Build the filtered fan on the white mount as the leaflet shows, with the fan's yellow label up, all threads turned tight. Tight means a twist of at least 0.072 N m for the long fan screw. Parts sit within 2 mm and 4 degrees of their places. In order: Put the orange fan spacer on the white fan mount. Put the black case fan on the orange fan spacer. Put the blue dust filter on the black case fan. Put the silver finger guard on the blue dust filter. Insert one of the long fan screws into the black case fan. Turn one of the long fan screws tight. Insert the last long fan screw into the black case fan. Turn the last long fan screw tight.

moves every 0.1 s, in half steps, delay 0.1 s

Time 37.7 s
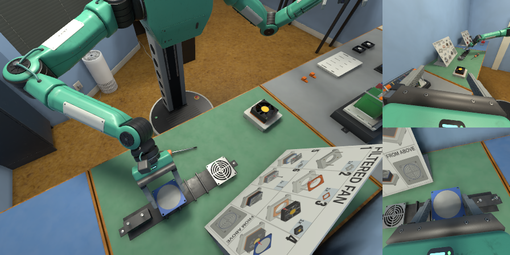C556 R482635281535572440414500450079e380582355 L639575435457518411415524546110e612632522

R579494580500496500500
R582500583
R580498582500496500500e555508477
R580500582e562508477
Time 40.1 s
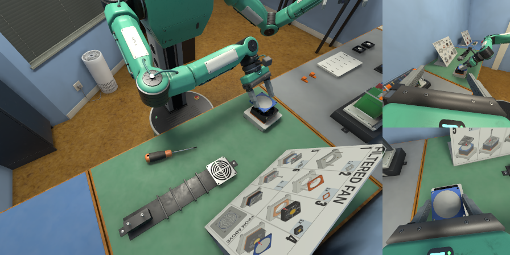C556 R571634370541572444420499440079e469595354 L639575435457517411415524546110e612632522

hold
hold
hold
R496498499
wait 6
R501502494
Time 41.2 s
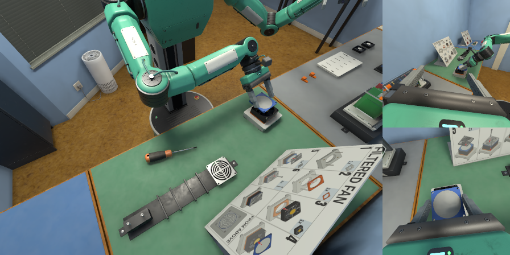C556 R571634370541572444420499440079e468595354 L639575435457517411415524546110e612632522

R508506485
R511508482
R511508482
R507508487
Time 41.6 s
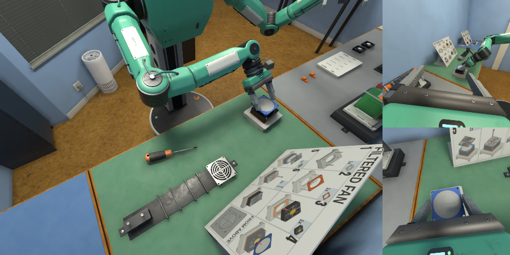C556 R573636367541572444420499440079e469595354 L639575435457517411415524546110e612632522

R501506494
R498506500
R498506501
R498506501
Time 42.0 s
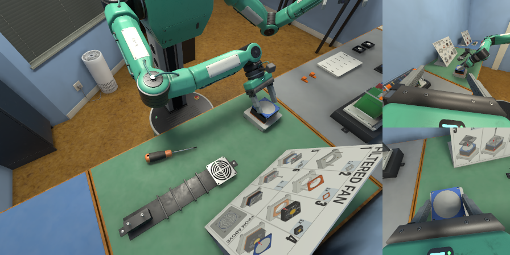C556 R574638366541572444420499440079e469596355 L639575435457517411415524546110e612632522

R498506501
R498508501
R498508500
hold
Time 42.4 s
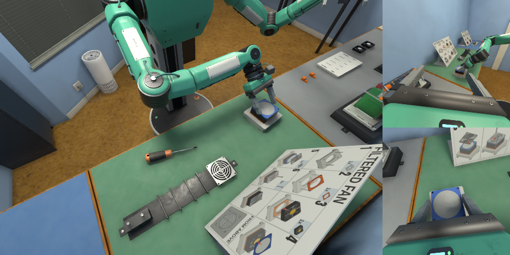C556 R574640366541572444420499440079e469597355 L639575435457517411415524546110e612632522

hold
hold
R496500501500500498515
hold
hold
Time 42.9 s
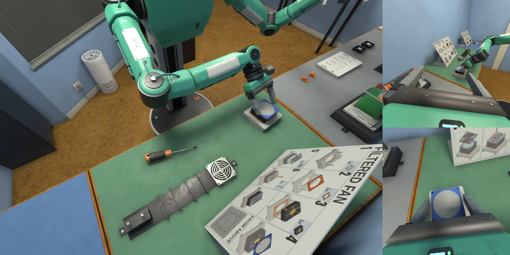C556 R574640366542572444420500440094e469597355 L639575435457517411415524546110e612632522

R498496500
R498488500
R498474500e505482497
R490462491
